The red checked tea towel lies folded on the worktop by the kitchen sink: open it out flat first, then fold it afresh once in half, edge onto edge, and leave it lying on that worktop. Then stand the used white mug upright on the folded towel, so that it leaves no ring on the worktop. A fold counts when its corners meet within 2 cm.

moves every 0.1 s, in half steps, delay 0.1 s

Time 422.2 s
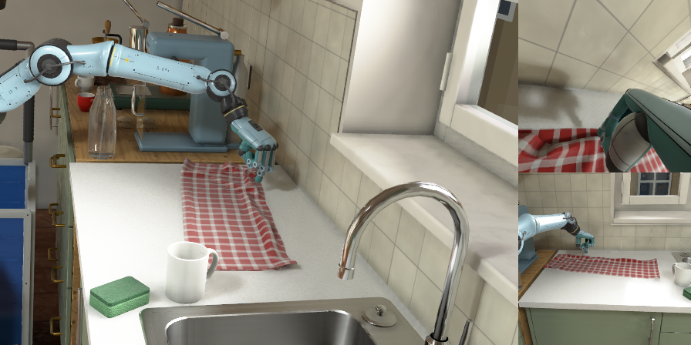C520 R519665702501600492591496459000t525552596i521557648m507552588r488548579l474546571e375605712

R505536508
R493532502
R485524499
R478512496
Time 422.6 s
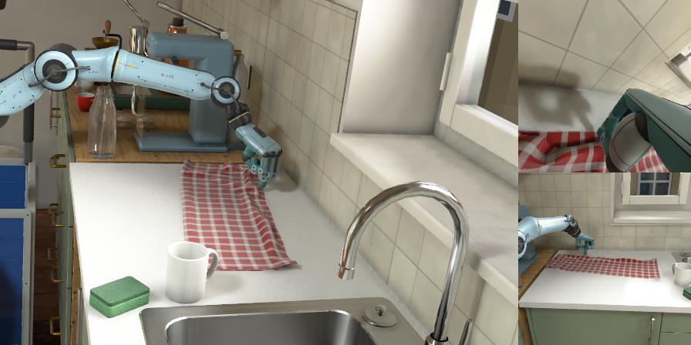C520 R520671704501600494592497462000t525552596i521557648m507552588r488548579l474546571e378607712

R474502497
R472496496
R474496497
R474494495
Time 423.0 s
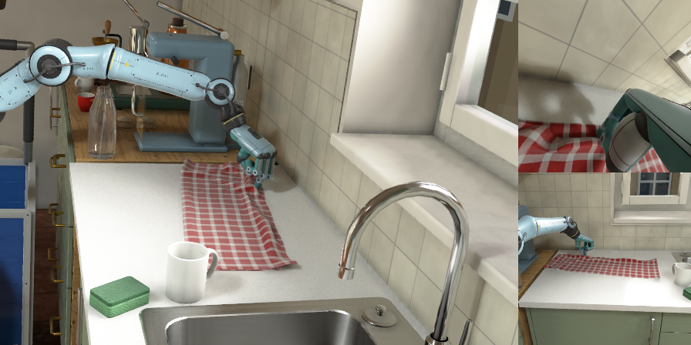C520 R516671703501600494592497462000t525552596i521557648m507552588r488548579l474546571e374604712

R476492496
R476494496
R476494496
R476496496
